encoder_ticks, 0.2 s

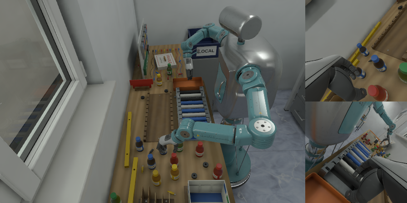R joints 42 78 -49 134 100 -59 -44, 292 -225 133, 0 0 -100, 1 100 0, 40, tips 15 19 124, 21 74 125, 4 74 125. L joints 63 84 -66 104 82 -51 9, 458 436 145, -8 0 -100, -97 21 8, 37, tips 15 -21 124, 21 -73 125, 4 -73 125. Torso joints 366. Base. Camera 435 1052 1013, 9 -75 -65, -99 -4 -9
2520,2940,1488,3574,3184,1372,1545,40,15,19,124,21,74,125,4,74,125,2763,3006,1302,3228,2977,1465,2147,37,15,-21,124,21,-73,125,4,-73,125,366,0,0,2048

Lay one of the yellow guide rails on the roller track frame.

2525,2932,1487,3579,3174,1366,1560,40,16,19,124,21,75,125,4,74,125,2760,3008,1301,3221,2986,1471,2136,37,15,-21,124,21,-73,125,4,-73,126,366,-2,24,2019
